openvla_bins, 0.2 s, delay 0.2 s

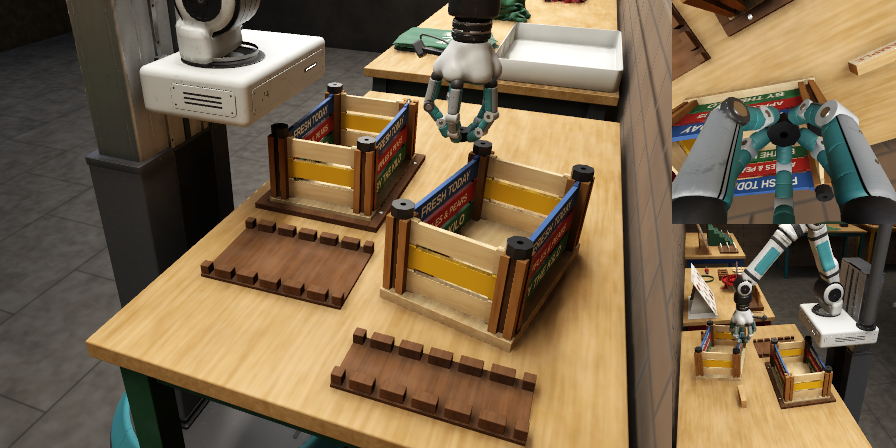R 207 -156 978, 0 86 50, 98 9 -16, 27, tips 0 -21 146, 20 -6 146, 12 17 146, -13 18 146, -20 -6 146. Base. Camera 558, 0 -86 -51

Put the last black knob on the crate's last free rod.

123 113 153 128 104 114 20 128 128 128 128 128 128 128 128 128 128 128 128 128 128 128 128 128 128
